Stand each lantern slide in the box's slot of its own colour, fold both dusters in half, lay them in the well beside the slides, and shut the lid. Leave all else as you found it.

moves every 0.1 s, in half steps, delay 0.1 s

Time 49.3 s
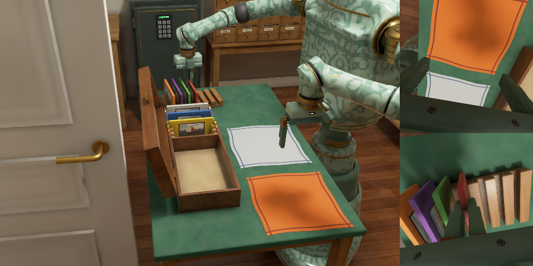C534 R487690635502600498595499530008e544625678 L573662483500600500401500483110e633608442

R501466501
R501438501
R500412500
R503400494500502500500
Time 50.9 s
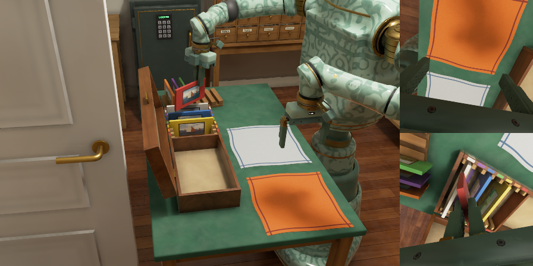C534 R499664575493600494569501428008e526615647 L573662483500600500401500483110e633609442

R524500384497562503500e487490396
R524500387497562503500
R525504393496560504500
R519520417497546506500
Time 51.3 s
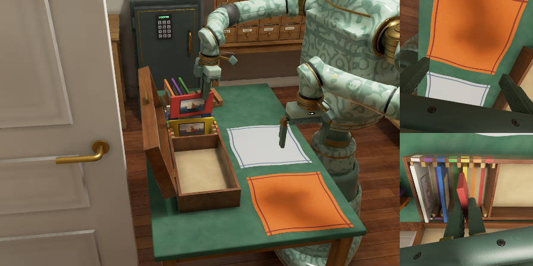C534 R504665551488599497531501405008e524612624 L573662483500600500401500483110e633608442

R510534447499530504500
R505536477499516501500
R501524496
R501512501
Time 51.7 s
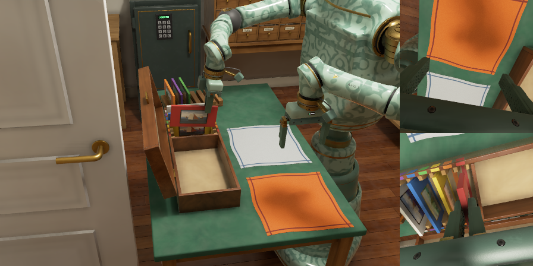C534 R506672544486599499517501401008e526615616 L573662483500600500401500483110e633608442

hold
hold
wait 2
R500498503
R499498504
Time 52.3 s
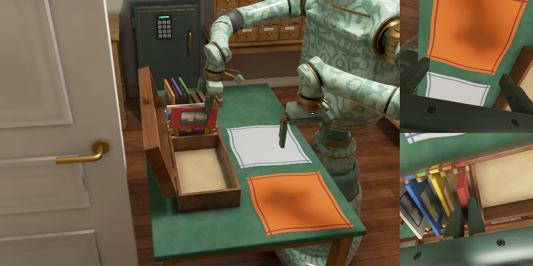C534 R506672544486599499517501401008e526615616 L573662483500600500401500483110e633608442

hold
hold
hold
R504506498
R506512497499498499500
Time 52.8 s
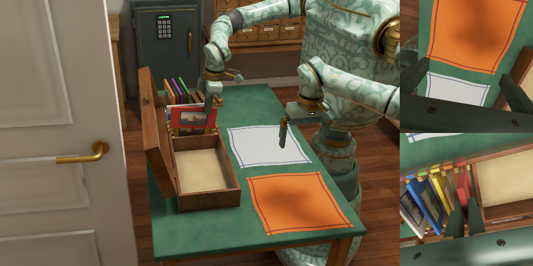C534 R506672544486599499517501401008e526616616 L573662483500600500401500483110e633608442

R506516500
R504516501
R507514501
R507508501501500499500
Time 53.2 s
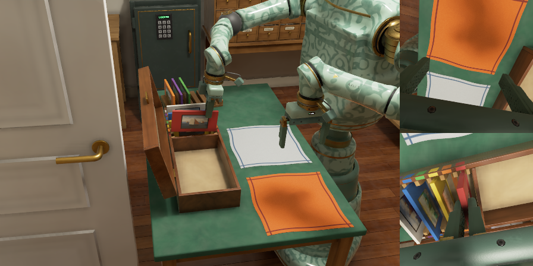C534 R507676544487599498518500402008e527618616 L573662483500600500401500483110e633608442

R504508501501500496500
R500510500501500493500
R497518500501500490500
R497526500502500489500
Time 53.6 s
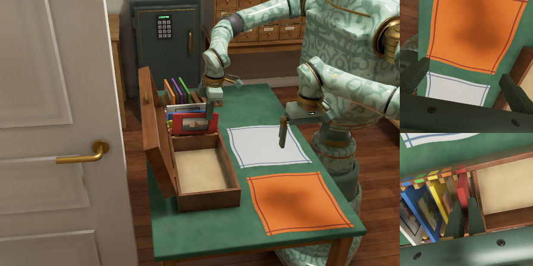C534 R507679544492600499518500402008e527619615 L573662483500600500401500483110e633608442

R496538499501500490500
R496546499501500493500
R494546500
R494538500
